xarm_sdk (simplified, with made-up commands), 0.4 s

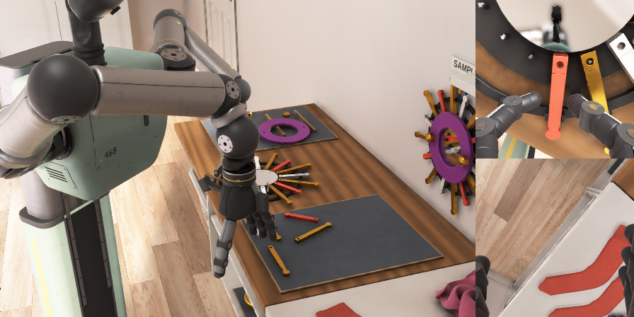R 479 -74 269, 0 0 -100, 0 100 0, 126, tips 0 -75 145, 23 74 147, 0 74 147, -23 74 147. L 77 495 23, -1 0 -100, 99 -13 -1, 25, tips 0 22 144, 23 -88 140, 0 -21 146, -23 -87 141. Base. Camera 1048 -889 939, -52 74 -43, 83 56 -4
right.set_servo_cartesian([479.1, -74.0, 268.8, -179.8, -0.1, 180.0])
right.set_gripper_position(850)
right.move_thumb(0.0, -75.3, 145.1)
right.move_index(23.0, 73.6, 146.7)
right.move_middle(0.0, 73.6, 146.7)
right.move_ring(-23.0, 73.6, 146.7)
left.set_servo_cartesian([77.1, 494.8, 23.4, -179.3, -0.2, 82.7])
left.set_gripper_position(165)
left.move_thumb(0.0, 21.6, 144.1)
left.move_index(23.0, -88.2, 139.7)
left.move_middle(0.0, -20.6, 146.2)
left.move_ring(-23.0, -86.9, 140.5)
base.move(0.0, 0.0, 0.0)

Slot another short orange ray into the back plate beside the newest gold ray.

right.set_servo_cartesian([479.2, -74.3, 268.7, -179.9, -0.1, 180.0])
left.set_servo_cartesian([77.5, 494.6, 23.0, -179.3, -0.2, 82.7])
left.set_gripper_position(251)
left.move_thumb(0.0, 32.0, 145.0)
left.move_index(23.0, -101.5, 129.6)
left.move_middle(0.0, -23.8, 146.4)
left.move_ring(-23.0, -101.7, 130.6)
